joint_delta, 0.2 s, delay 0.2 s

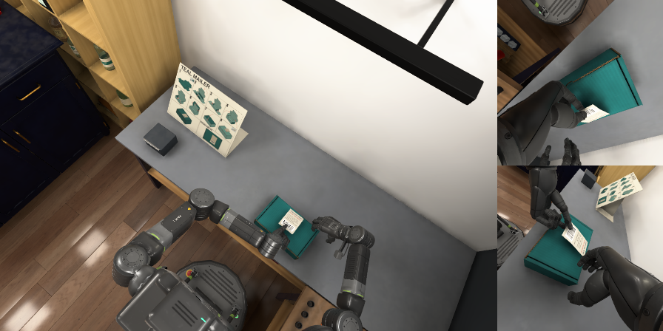R joints 74 33 -75 54 106 -76 -67, 564 -216 146, -6 -8 -99, 12 99 -9, 57, tips 15 11 125, 21 83 125, 4 83 125, -12 84 122, -27 85 109. L joints 63 5 -86 91 32 -81 -90, 494 -77 125, 93 -4 -37, 38 16 91, 0, tips 15 -43 124, 17 -53 125, 6 -45 63, -10 -43 56, -22 -42 51. Torso joints 366. Base. Camera 131 -34 1374, 36 19 -91, 63 -77 8

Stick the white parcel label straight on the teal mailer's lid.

R500500500500500500500501t500500500i500500500m500500500r500500500l500500500 L507526502540513501480501t502488496i502512495m500501501r500501500l500500500 B500500500
